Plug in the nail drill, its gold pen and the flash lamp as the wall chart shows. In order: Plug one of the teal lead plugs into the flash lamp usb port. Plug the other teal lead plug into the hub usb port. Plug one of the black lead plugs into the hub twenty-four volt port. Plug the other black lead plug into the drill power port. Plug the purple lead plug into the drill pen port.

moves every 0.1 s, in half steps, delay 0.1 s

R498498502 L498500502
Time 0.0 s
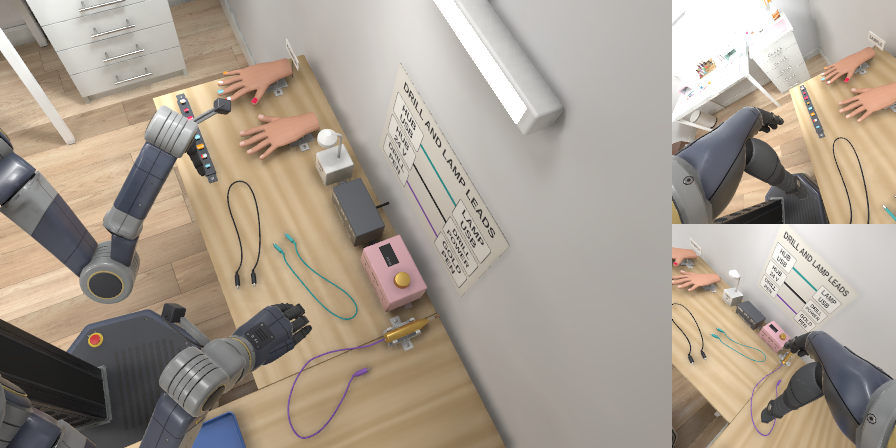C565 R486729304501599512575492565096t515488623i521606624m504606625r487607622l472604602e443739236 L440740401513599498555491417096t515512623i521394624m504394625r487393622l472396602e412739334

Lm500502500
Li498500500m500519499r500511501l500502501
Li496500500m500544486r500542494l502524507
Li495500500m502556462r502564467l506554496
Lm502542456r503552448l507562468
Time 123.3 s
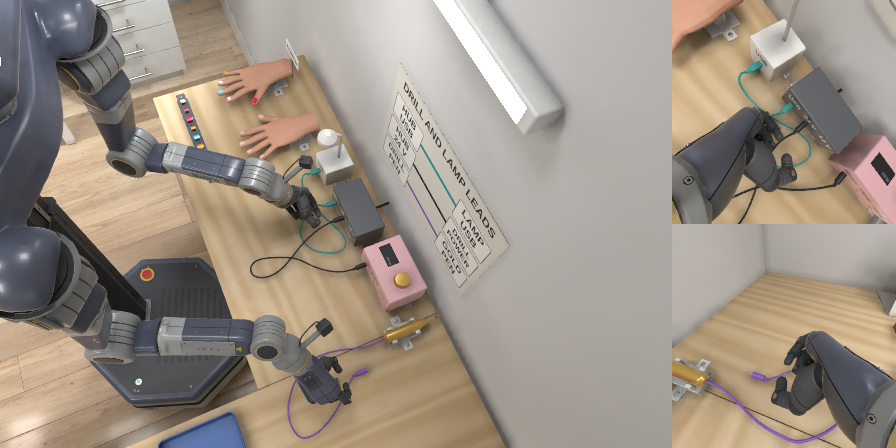C565 R525802296549584523541502409010t518529606i517565608m507543574r490540566l479539559e409763309 L509799390559560446492438422012t517472607i517434607m506457575r490460566l478461560e401763415

hold
L498500500500500500500
R498498500
hold
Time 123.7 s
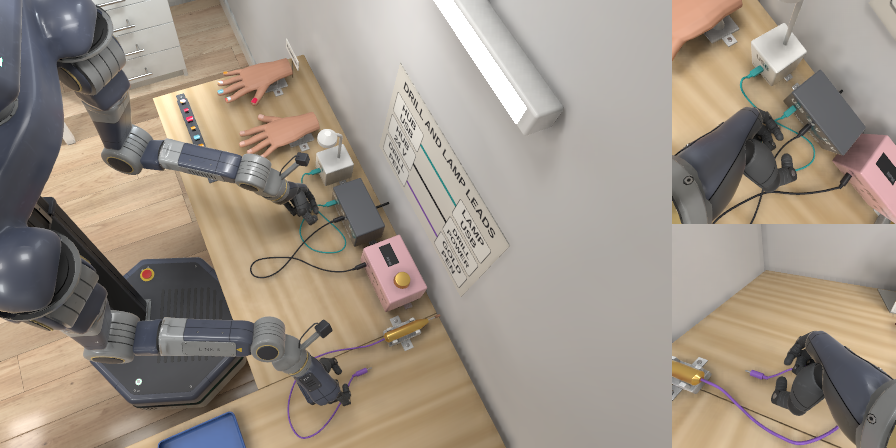C565 R525804296549584523541502409010t518529606i517565608m507543574r490540566l479539559e409763309 L509800391559560446491438422012t517472607i517434607m506457575r490460566l478461560e401763415

hold
R505506503
R515514507
R526520514
R533526518498502500500
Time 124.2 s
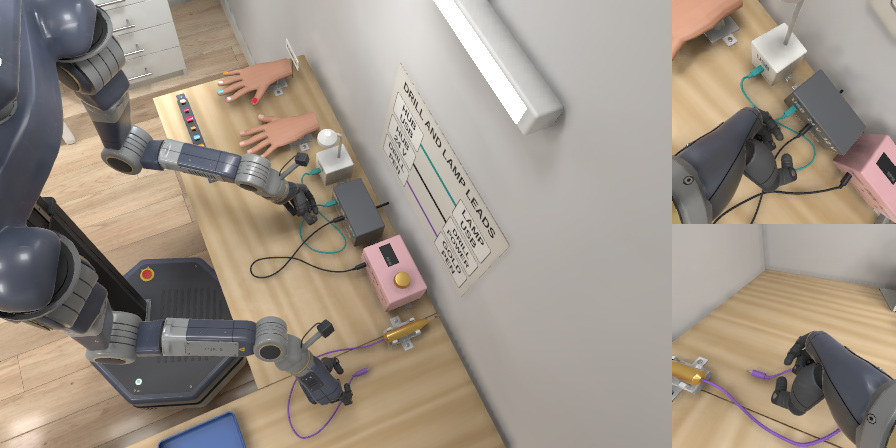C565 R526805296549584523540502409010t518529606i517565608m507543574r490540566l479539559e411763308 L509800391559560446491438422012t517472607i517434607m506457575r490460566l478461560e401763415

R535530516
R531532515
R518528510
R509524506
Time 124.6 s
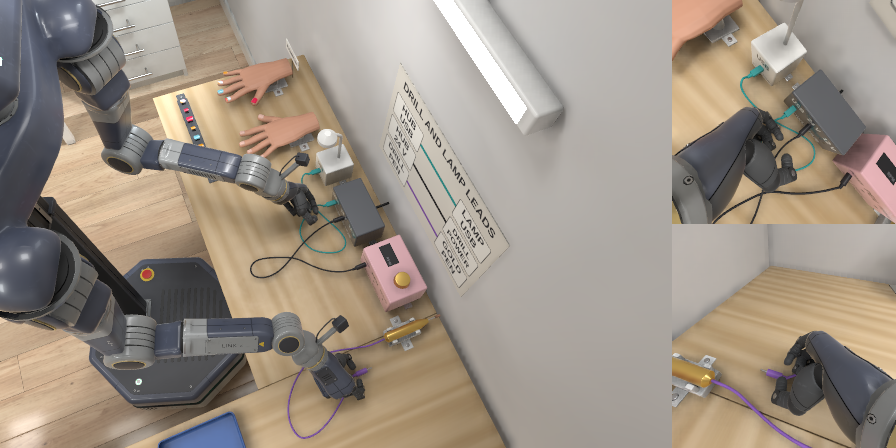C565 R534812300549584522540501408010t518529606i517565608m507543574r490540566l479539559e420762306 L509800391559560446491438422012t517472607i517434607m506457575r490460566l478461560e401763415

R503520503
R500518502
R498512502502500500500
hold
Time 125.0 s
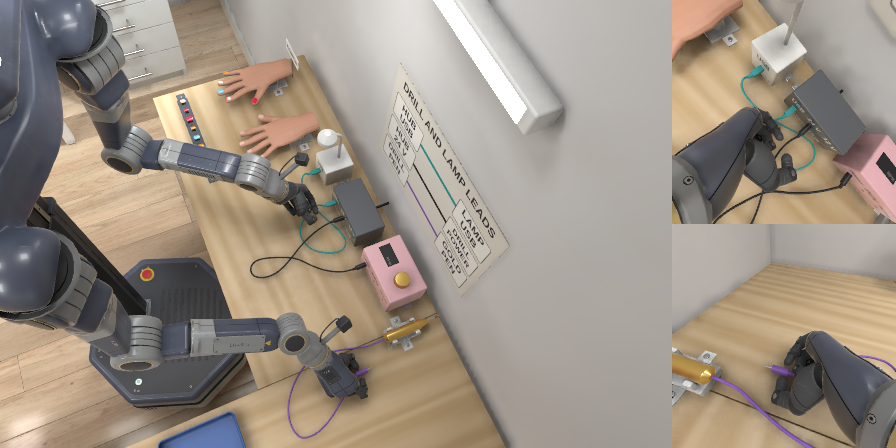C565 R536816301550584522540500408010t518529606i517565608m507543574r490540565l479539559e422762306 L509800391559560446491438422012t517472607i517434607m506457575r490460566l478461560e400763415

Rt500504500i501495500
hold
Ri501495500
Rt500502500i501495500
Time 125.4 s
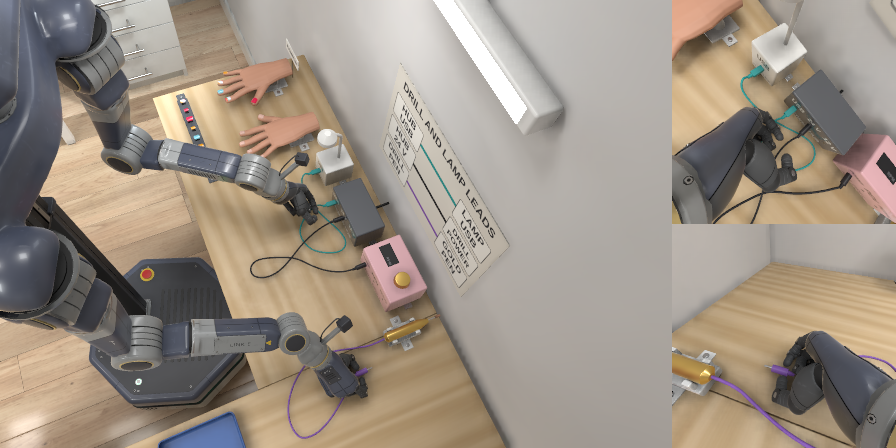C565 R536816300549584522539501408005t518532606i518561608m507543574r490540565l479539559e422762306 L509800392559560446491438422012t517472607i517434607m506457575r490460566l478461560e401763415

Rt500502500i500495500
Rt500502500i500495500
Rt500499500i500499499
Rt501506497i502492496m500500499r500501499l500500499
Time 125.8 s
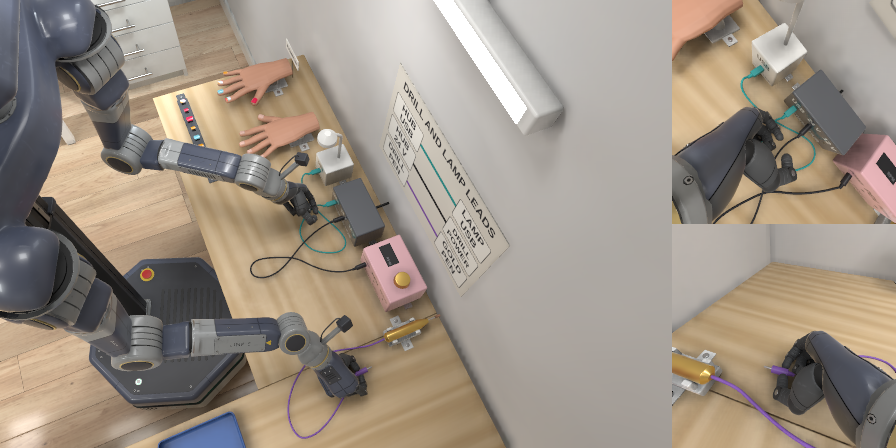C565 R536816300549584522539500408001t518534606i518557609m507543574r490540565l479539559e422762306 L509800392559560446491438422012t517472607i517434607m506457575r490460566l478461560e401763415

Rt502514492i503486491m500500497r500500497l500500498
Rt502518490i503483489l501500497
R498500502t502518490i503483489m500500497r500500497 L500498500
R497486503m500500497r500500497l501501497
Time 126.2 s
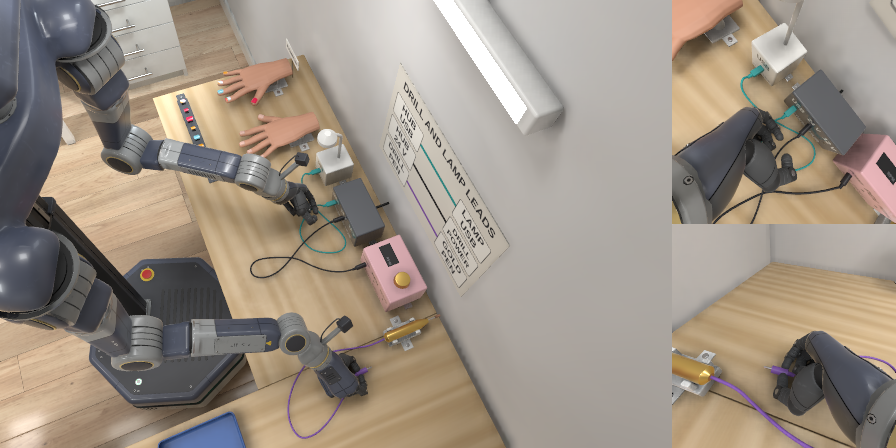C565 R536816300549584522540500408000t518535606i519556608m507543571r490540564l479539558e423762306 L509800391559560446491438422012t517472607i517434607m506457575r490460566l478461560e401763415

R496470507t502519489i504482488m500500497 L500498500
R495452515502500500500t502517490i504483489m500500497r500500497l500500498
R492450535505500503500t501513493i503487492m500500497l500500498
R488458561509500504500t501509495i502491494m500500497r500501497l500500498e507498495
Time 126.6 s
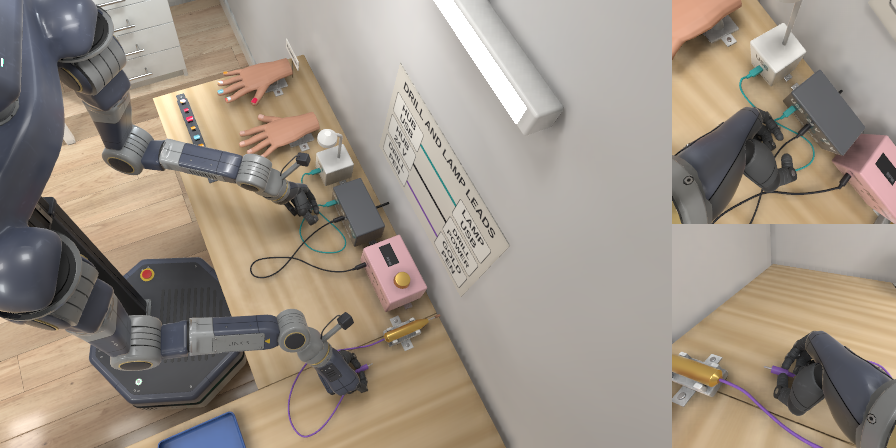C565 R536810302549584523540502408000t518535607i519555609m507544568r490540561l479540555e421762306 L509800391559560446491438422012t517472607i517434607m506457575r490460566l478461560e401763415

R488468581513500507500m500500497r500501497l500501498
R485476593514500509500t501511494i502489493m500500497l500501498
R483488603516498512500t501513493i503487492m500501498r500501498
R483502603516500510500t501511494i501489493l500501499
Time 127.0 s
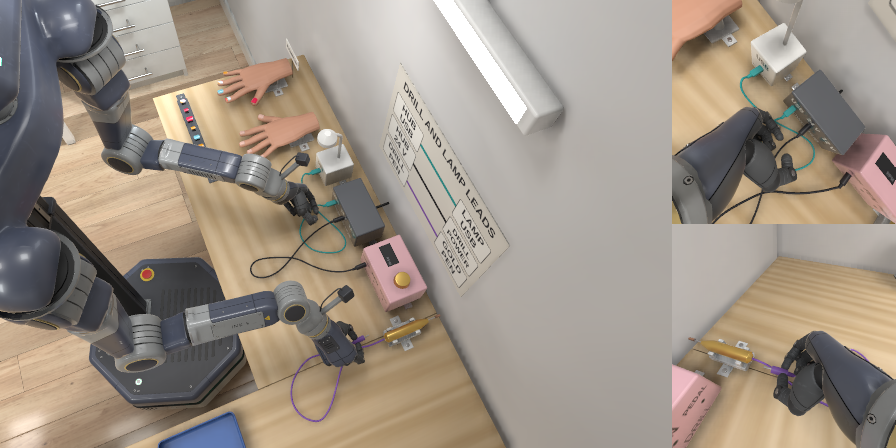C565 R533803319544584530539512409000t518534607i520555609m507544564r490541557l479540552e423762306 L509800391559560446491438422012t517472607i517434607m506457575r490460566l478461560e401763415

R484514597514500509500m500501499r500501499
R489520588512498509500r499502499l500501499
R500520572511498507500t502510495i502490494
R515516551507500504500
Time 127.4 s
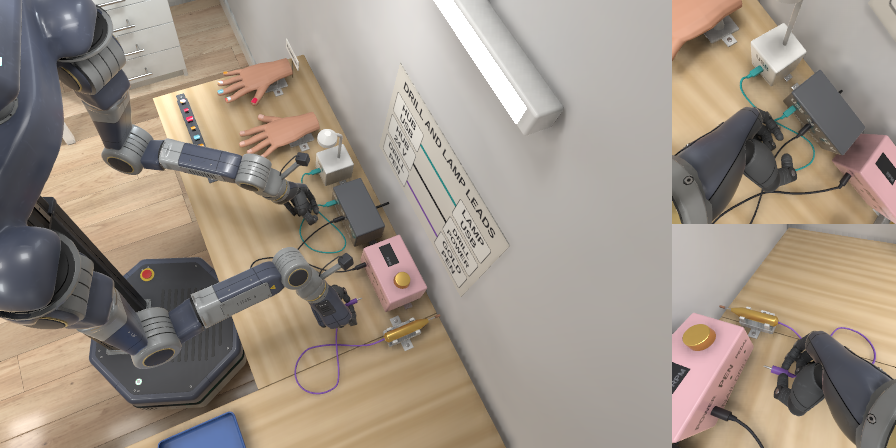C565 R529806341538584539538525411000t517535606i519555608m507545563r490542556l478541551e430760308 L509800391559560446491438422012t517472607i517434607m506457575r490460566l478461560e401763415

R523512534503500503500t502512494i503488493
R524510520t502514493i503487492
R518506510t501510495i502491494
Ri502491495
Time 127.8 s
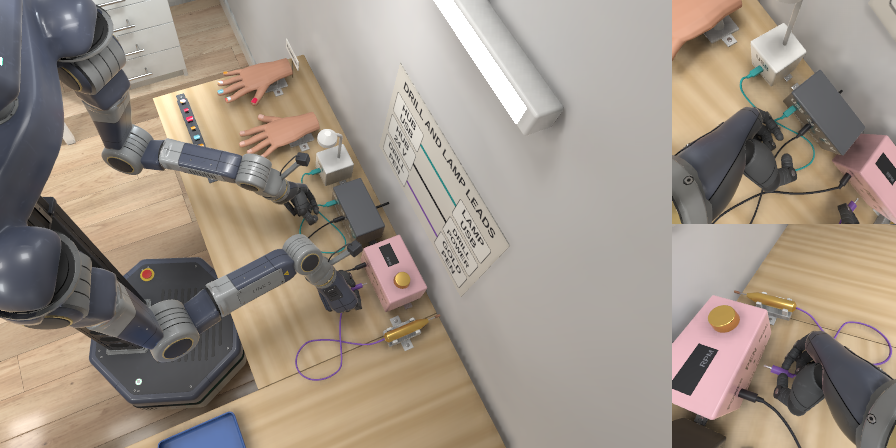C565 R534809350536583542537529412000t518535607i519555609m507545562r490543555l478542550e438758311 L509800391559560446491438422012t517472607i517434607m506457575r490460566l478461560e401763415

Rt501509495
hold
hold
hold
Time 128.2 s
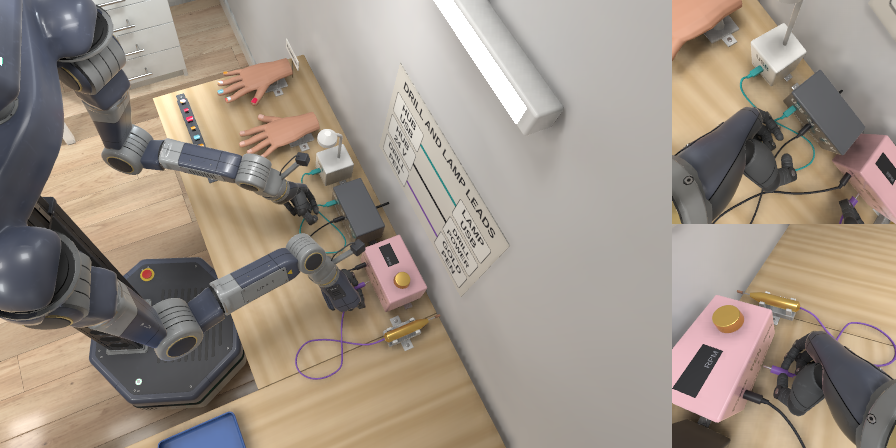C565 R535809350536583542538529412001t518535607i519555609m507545562r490543555l478542550e439757312 L509800391559560446491438422012t517472607i517434607m506457575r490460566l478461560e401763415

R502498498499502504500
R507496497498502508500
R508496500
R506498501
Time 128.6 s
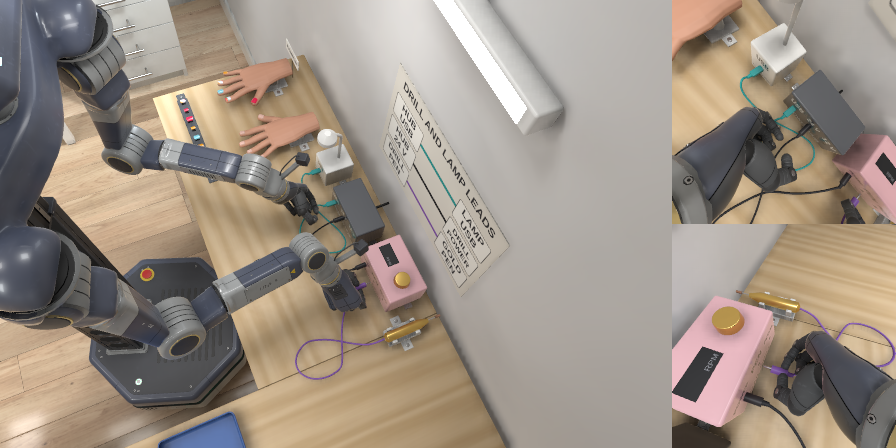C565 R536809350534585541536529411001t518535607i519555609m507545562r490543555l478542550e441756312 L509800391559560446491438422012t517472607i517434607m506457575r490460566l478461560e401763415

R503498503
R503498503
R503498503
R503498503
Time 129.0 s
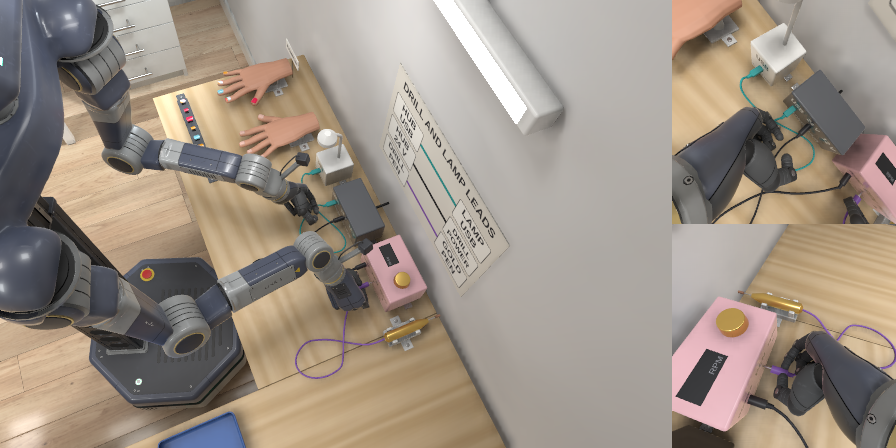C565 R537809351533585541536529411001t518535607i519555609m507545562r490543555l478542550e443756313 L509800391559560446491438422012t517472607i517434607m506457575r490460566l478461560e401763415

R505498503
R505496503
R507494504t502510495i502490494
R507496504t502512494i502488492
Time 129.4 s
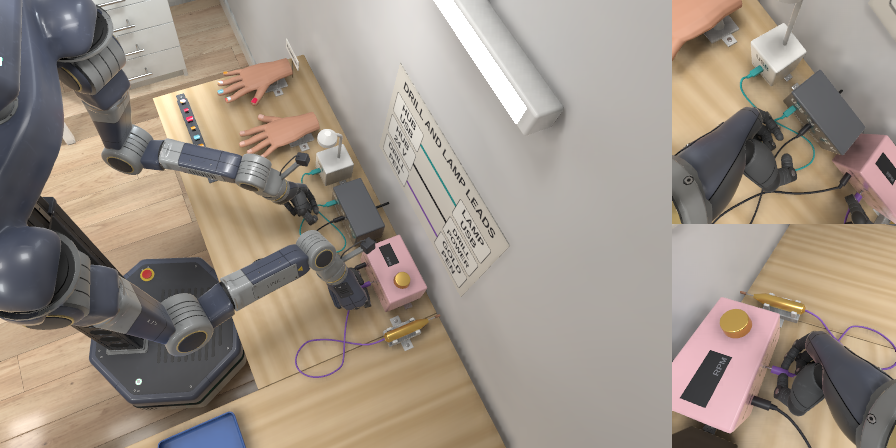C565 R538809351533585541536529411001t517535606i519555609m507545562r490543555l478542550e444755313 L509800391559560446491438422012t517472607i517434607m506457575r490460566l478461560e401763415

R509496506t502514493i501486491
R508496510t503516492i499484489
R508496508t505517490i503483488
R509498506t505519489i504482487
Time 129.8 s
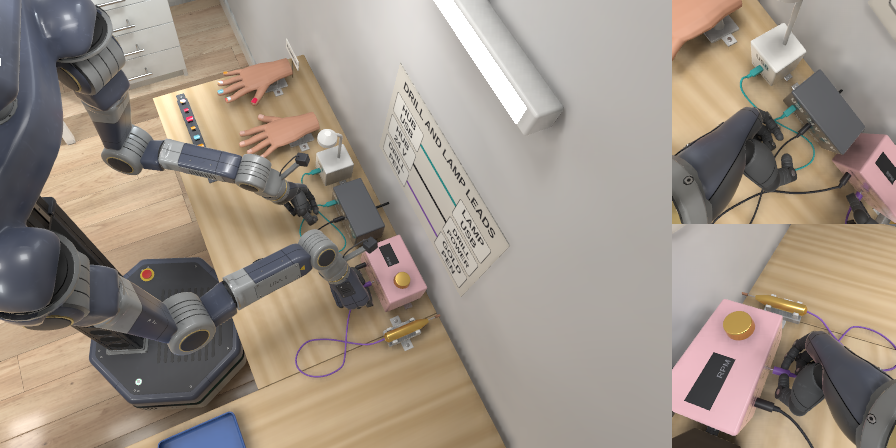C565 R539809352533585541536529411000t516535606i519556609m507545562r490543555l478542550e446754314 L509800391559560446491438422012t517472607i517434607m506457575r490460566l478461560e401763415

R509496504
R511496505
R515496507
R517496508
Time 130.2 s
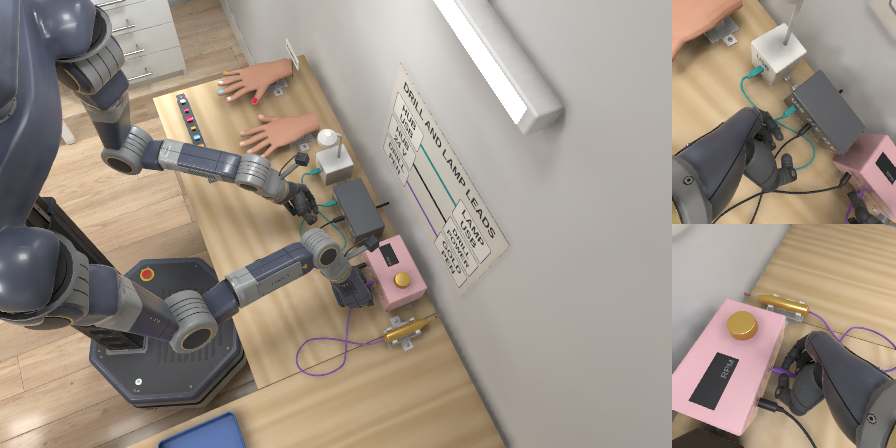C565 R540809352533585541536529411000t516535606i518556609m507545562r490543555l478542550e447753315 L509799391559560446491438422012t517472607i517434607m506457575r490460566l478461560e401763415

R517494508
R519494508
hold
Rt504518489
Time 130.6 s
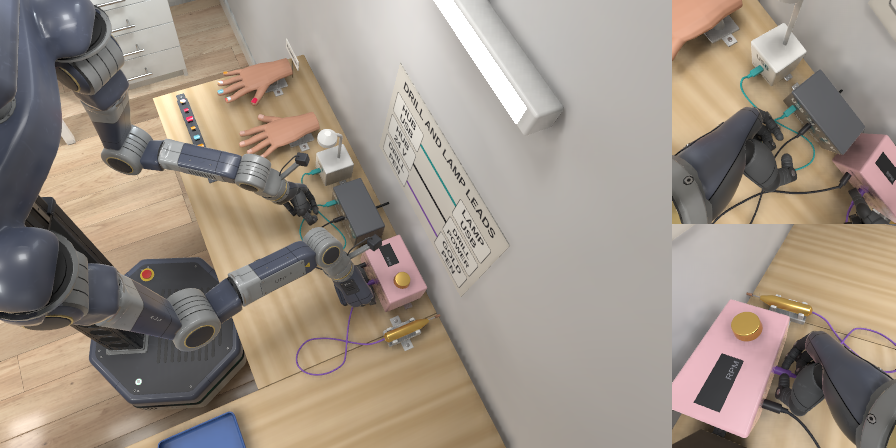C565 R541809353533585541535529411000t515535606i519556609m507545562r490543555l478542550e448753315 L509799391559560446491438422012t517472607i517434607m506457575r490460566l478461560e401763415

R506496501
R500496500
R495498497
R491498496
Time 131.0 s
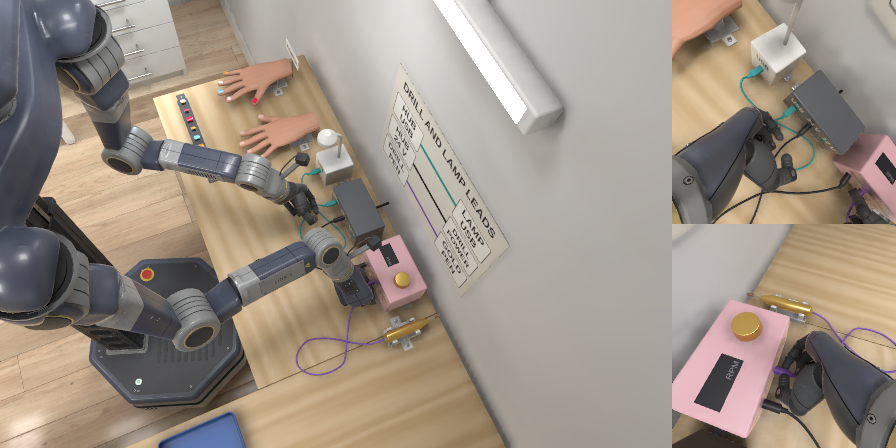C565 R541809353533585541536529411000t516535606i518556609m507545562r490543555l478542550e447753315 L509800391559560446491438422012t517472607i517434607m506457575r490460566l478461560e401763415

R491498496t504517490i504483488
Rt503512494i503487492
R493498496t502512493
Rt502514492i503486490
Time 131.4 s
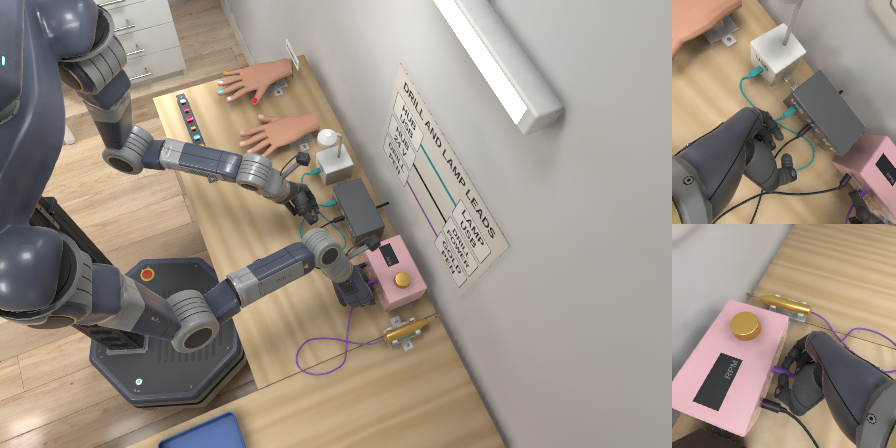C565 R541809353533585541536529411000t517535606i518555609m507545562r490543555l478542550e446754315 L509800392559560446491438422012t517472607i517434607m506457575r490460566l478461560e401763415

R495500497t502517490i504483488
R496500499t502519488i504482486
R500498500
R504498501
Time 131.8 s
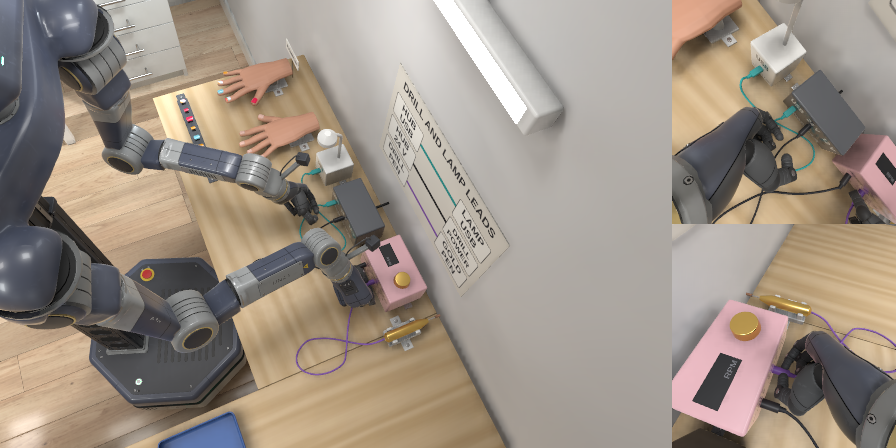C565 R541809353533585541536529411000t517535606i519556609m507545562r490543555l478542550e446754315 L509800392559560446491438422012t517472607i517434607m506457575r490460566l478461560e401763415

R507498504t502515492i503485490
R507498504t501512494i502488492
Rt502513493i503486491
R504498501t503515491i503484489
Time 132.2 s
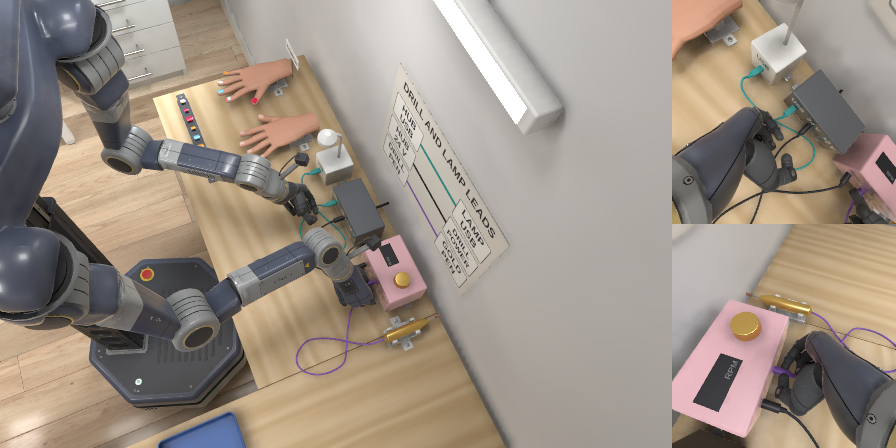C565 R541809353533585541536529411000t516535606i519556609m507545562r490543555l478542550e447753315 L509799391559560446491438422012t517472607i517434607m506457575r490460566l478461560e401763415

R500498500t503517490i502483488
R498498500t504519489i504482486
R498498500
hold
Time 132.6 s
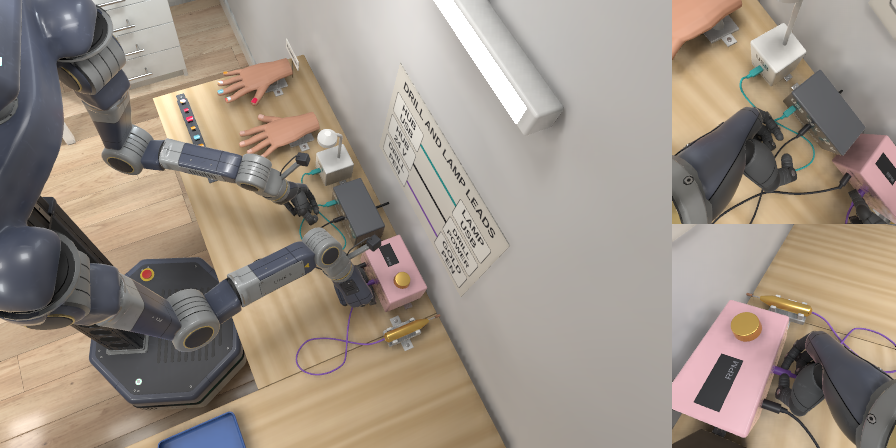C565 R541809353533585541536529411000t515535606i519556609m507545562r490543555l478542550e447753315 L509800391559560446491438422012t517472607i517434607m506457575r490460566l478461560e401763415

Rt504517490i504483488
Rt502511494i502488492 L498498502t499505500i499496500
Rt501504498i501496498 L495492513t499509500i499491500
Rt500499500i500501500 L491484529
Rt499498500i499502500 L489474549
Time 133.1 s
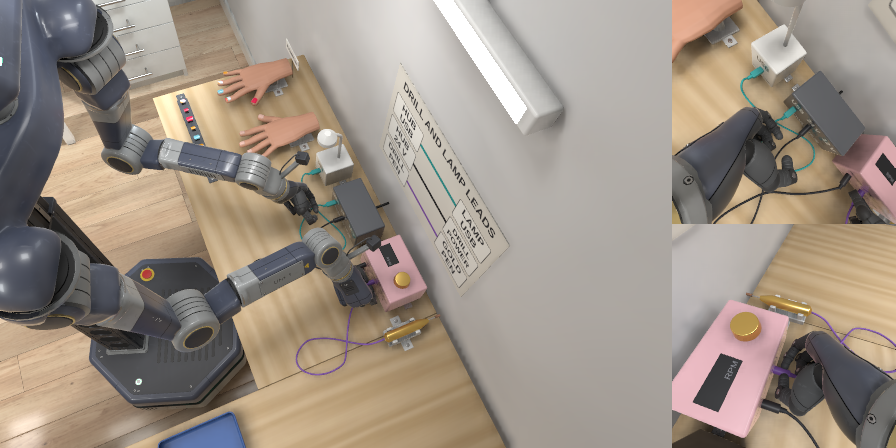C565 R541809352533585541536529411000t516535606i520556609m507545562r490543555l478542550e447753315 L509799393559560446491438422018t517477607i517430607m506457575r490460566l478461560e400763415

Rt499496502i499504500 L485464568
Rt500495501i499504499 L480456582
R496498499t500491501i498510499m500499505r500498504l500499503 L480452588
R493488494t502495500m500499506r500499503 L480456582
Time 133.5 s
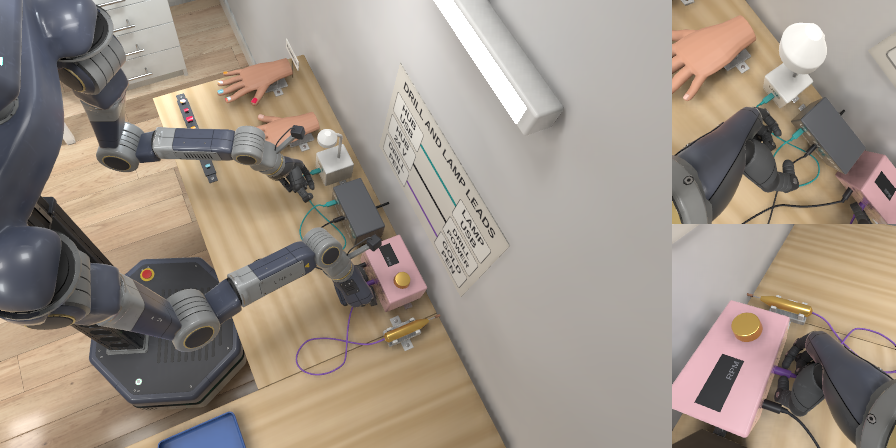C565 R541809353533585541536529411006t515531607i519559609m507545562r490543555l478542550e447753315 L506791407559560446491438422025t516481607i516425607m506457575r490460566l478461560e396763416

R489478487t502500499i500504499m499501507r500498507l501498506 L482462570
R487468477t501494499i499508499m499500506r500499504l501499503 L487472550
R485460466t500492500i499508499m500500505l501498503e485510476 L493480531
R491458447m500499504r500500502l501499503 L497490514
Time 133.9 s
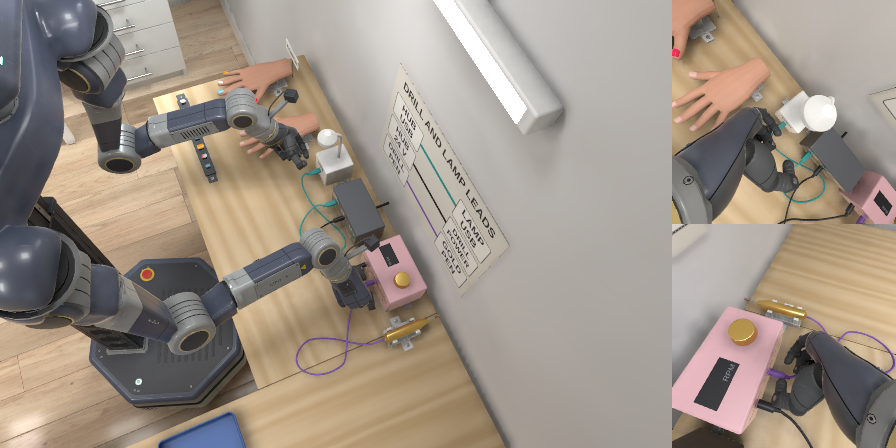C565 R540804350533585541536529411015t517526607i517568608m506545570r490541562l478540556e445755313 L502783422559560446491438422026t516481607i516425607m506457575r490460566l478461560e396763415

R497460432t500497500
R499462422r500500502 L498500500
R501466420r500500502l500500501
R502468429r500500502
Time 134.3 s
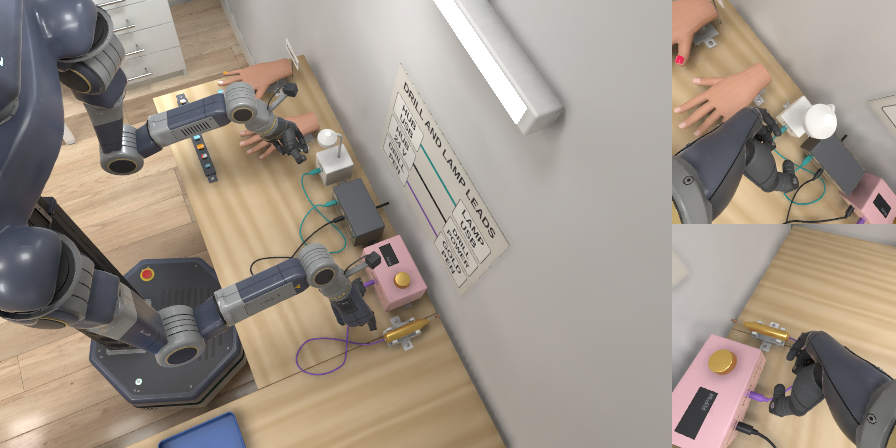C565 R539795336533585541536529411025t517519607i516575607m506544574r490541564l479539558e440757307 L502782424559560446491438422026t516481607i516425607m506457575r490460566l478461560e397763414

R501474441
R499482457
R500488473
R499492487
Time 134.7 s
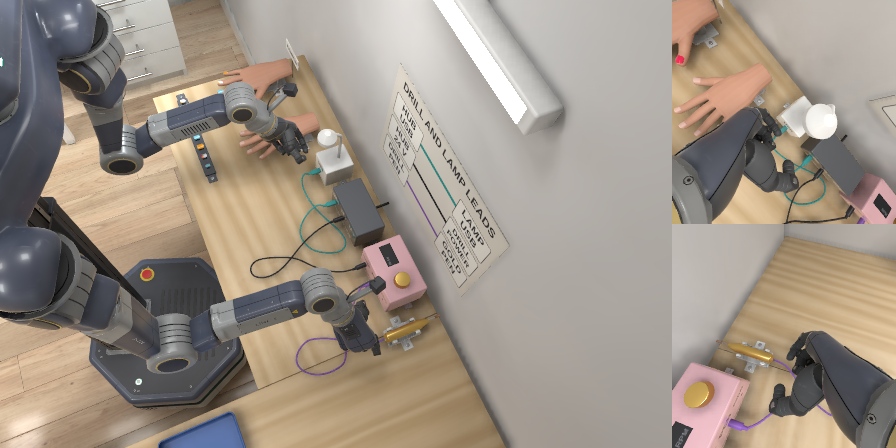C565 R540790323533585541536529411025t517519607i516575607m506544574r490540566l479539559e439757304 L502782424559560446491438422026t516481607i516425607m506457575r490460566l478461560e397763414

L498498500
hold
hold
hold
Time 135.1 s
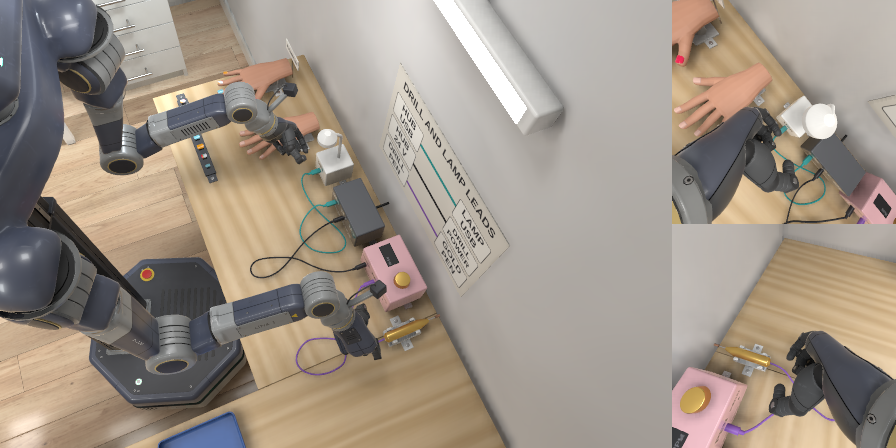C565 R540789321533585541536529411025t517519607i516575607m506544574r490540566l479539559e438757304 L502782424559560446491438422026t516481607i516425607m506457575r490460566l478461560e397763414

hold
hold
hold
hold
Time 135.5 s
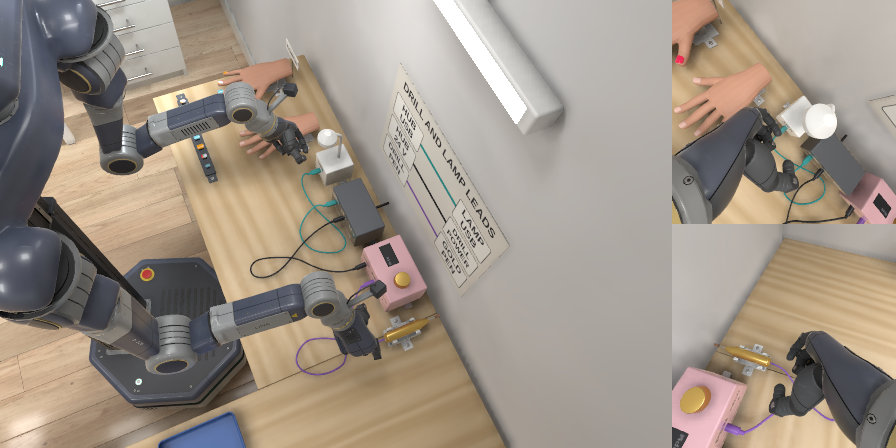C565 R540789321533585541536529411025t517519607i516575607m506544574r490540566l479539559e438757304 L502782424559560446491438422026t516481607i516425607m506457575r490460566l478461560e397763414

hold
hold
hold
hold
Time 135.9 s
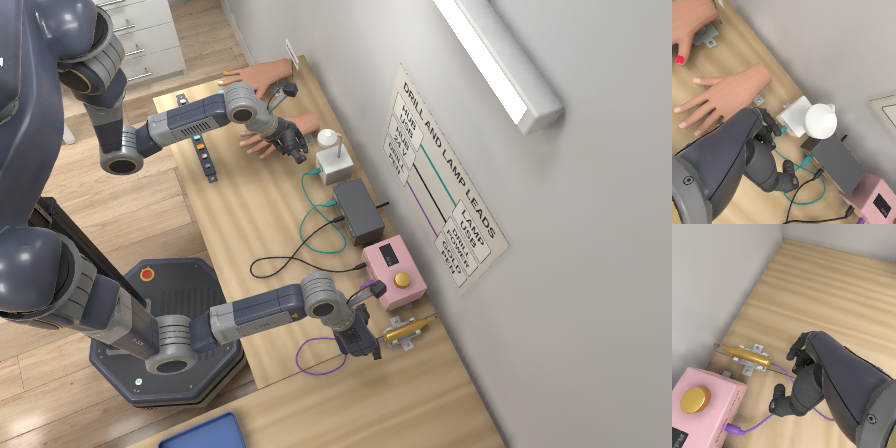C565 R540789321533585541536529411025t517519607i516575607m506544574r490540566l479539559e438757304 L502782424559560446491438422026t516481607i516425607m506457575r490460566l478461560e397763414

done
